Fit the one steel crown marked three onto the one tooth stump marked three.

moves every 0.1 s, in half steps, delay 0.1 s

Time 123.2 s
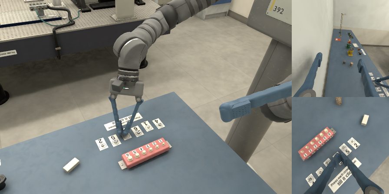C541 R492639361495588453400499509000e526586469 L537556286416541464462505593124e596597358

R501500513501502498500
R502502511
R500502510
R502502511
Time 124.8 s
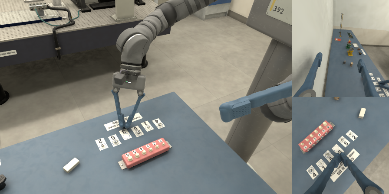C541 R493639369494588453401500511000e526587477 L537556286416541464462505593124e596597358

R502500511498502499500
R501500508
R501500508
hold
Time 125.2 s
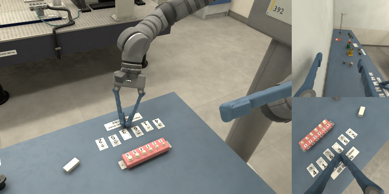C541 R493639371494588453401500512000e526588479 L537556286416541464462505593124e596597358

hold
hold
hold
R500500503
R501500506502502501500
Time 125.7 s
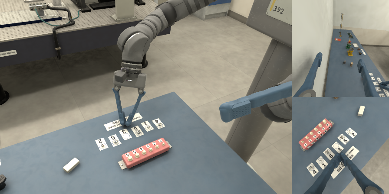C541 R493640371494588453401500512000e526588480 L537556286417541464462505592124e596597358

R500500510502504501500
R500500510500504500500
R500500510500504500500
R502500511500504500500
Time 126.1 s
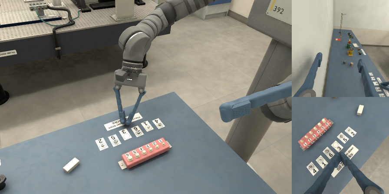C541 R493639373493588453401500514000e526588481 L537556286417541464462505592124e596597358

R502500511501504498500
R502500511501504498500e506508509
R499500512500504500500
R502500511500504500500
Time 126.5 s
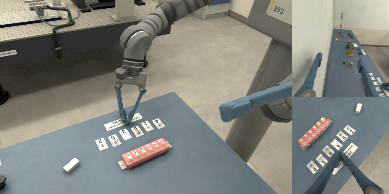C541 R493639374492588454401500516000e526588483 L537556286416541464462505593124e596597358

R502500511500504500500
R503500510500504500500
R500500510500504500500
R500500510500504500500
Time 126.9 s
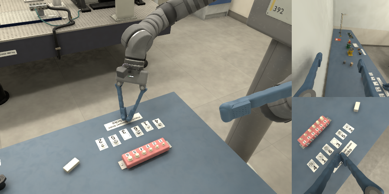C541 R494639376491588454402500519000e527589485 L537556286416541464462505593124e596597358

R502500511500504500500
R502500511500504500500
R501500513500504500500
R500500510500504500500
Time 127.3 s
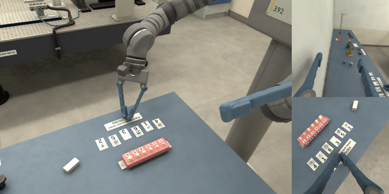C541 R494639378490588454402500521000e528590487 L537556286416541464462505593124e596597358

R502500511500504500500
R503500510500504500500
R502500511500504500500
R502500511500504500500
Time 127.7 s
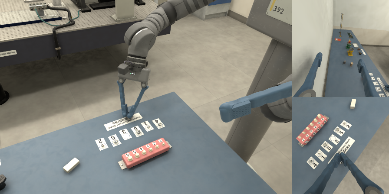C541 R494639380489588454403500524000e528590489 L537556286416541464462505592124e596597358

R502502511500504500500
R502502511500506500500
R502502511
R502500511500504500500
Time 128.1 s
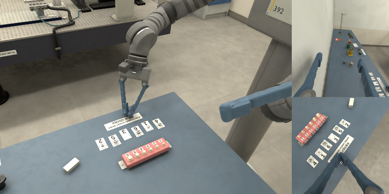C541 R494639382487588454403500526000e528590491 L537556286416541464462505592124e596597358

R502500511500504500500
R503500510500504500500
R502500511500504500500
R502500511501504498500
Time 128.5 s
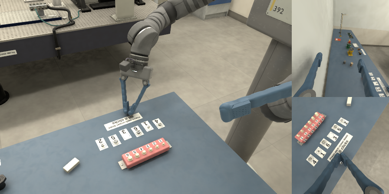C541 R495639384486588455404500529000e529591493 L537556286416541464462505593124e596597358

R502500511501504498500
R503502510500504500500
R503502510500504500500
R502502511500504500500
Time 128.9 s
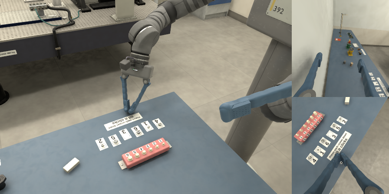C541 R495639386485588455405500531000e529591494 L537556286417541464462505592124e596597358

R502500511500504500500
R501500508
R501500506500502500500
hold
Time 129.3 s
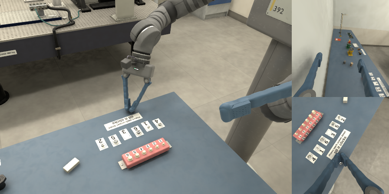C541 R495639388484588455406500533000e530591496 L537556286416541464462505593124e596597358

hold
R500500500
hold
R500500500500500500511
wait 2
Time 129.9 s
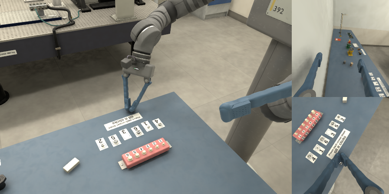C541 R495639388484588456406500534000e530591497 L537556286417541464462505592124e596597358

hold
R498500499502502501500
R499500502507514497500e488486486
R498500503513526495500e476472476
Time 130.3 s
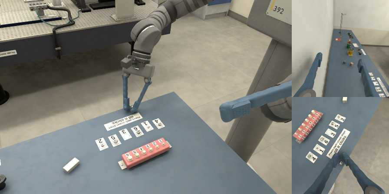C541 R495639388484588456406500534011e530591496 L537556286417541464462505592124e596597358

R497500505519534491500e466460464
R497500505521538488500e465456456
R497500505521538488500e466454454
R497502508520538485500e469454454
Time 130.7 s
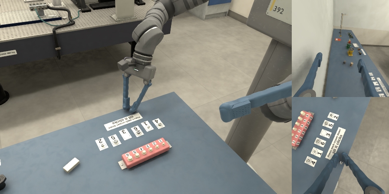C541 R495639389481593468414500550011e525585491 L537556286417541464462505592124e596597358

R499502509520538485500e471454455
R499502509519538484500e475454456
R501502508517538483500e479458456
R503502510515538482500e482460460
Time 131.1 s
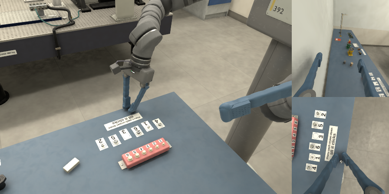C541 R495640390484597483428500569011e520577483 L537556286417541464462505592124e596597358

R504502508515538482500e484462460
R504500508513536482500e488466465
R507500507509524487500e492478477
R507500507505512493500
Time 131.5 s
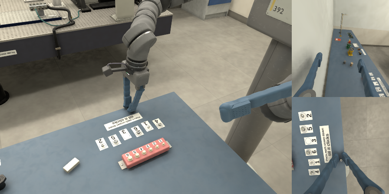C541 R495640391492600495445500584011e517571477 L537556286417541464462505592124e596597358

R504500505
R500500507
R497500508
R497500508
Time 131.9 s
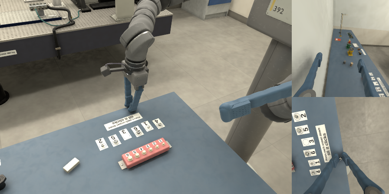C541 R496640393495600497450500587011e517569476 L537556286417541464462505592124e596597358

R495500507
R495500507
R495500507
R498502506498500499500
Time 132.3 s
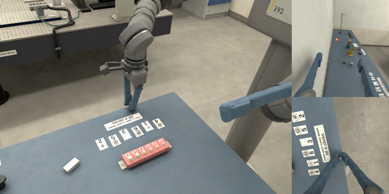C541 R495640394495600497450500587011e517569477 L537556286417541464462505592124e596597358

R500504503489500492500
R500504500476500486500
R498504499467500481500
R500504500464500482500
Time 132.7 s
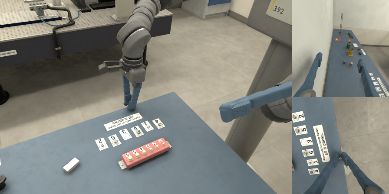C541 R495641394499600492450507586011e517571481 L537556286416541464462505593124e596597358

R501506498462500481500
R501506498465500480500
R498504499475500487500
R497502500487500494500
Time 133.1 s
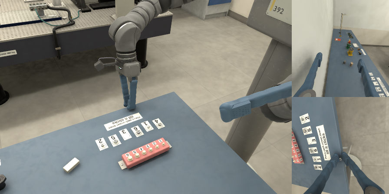C541 R495641394511595470452531582011e520577490 L537556286416541464462505593124e596597358

R500500500
hold
hold
R500502500
hold
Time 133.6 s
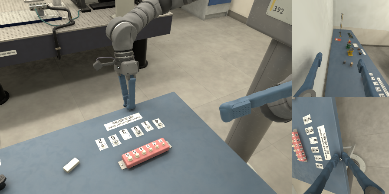C541 R495642394514593465453537580011e521579493 L537556286417541464462505592124e596597358

hold
R500504500
hold
hold
R500504500500500500503
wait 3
R500504500500500500495
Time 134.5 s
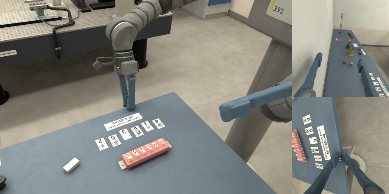C541 R495642394514593465453537580014e522579493 L537556286417541464462505592124e596597358

hold
hold
hold
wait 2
R500500500502500501497
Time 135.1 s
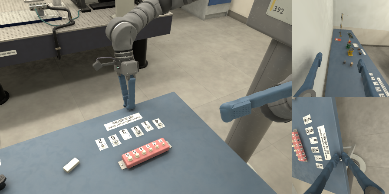C541 R495642394514593465453538580009e522579493 L538556286417541464462505592124e596597358

R500494500503500502500
R502482494
R505468482505500503500
R510456461507500505500
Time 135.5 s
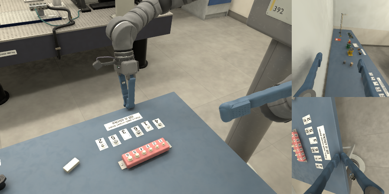C541 R495641394513593466453536581004e521578493 L537556286417541464462505592124e596597358

R515454444511500505500
R513466450509500504500
hold
hold
